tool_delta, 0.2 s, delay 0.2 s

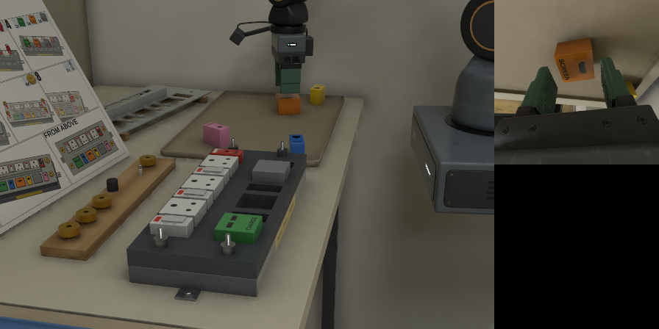R 77 318 1314, 0 100 0, -10 0 100, 56. Base. Camera 381, 0 35 94, 100 1 0

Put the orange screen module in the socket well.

R499499523500499498500
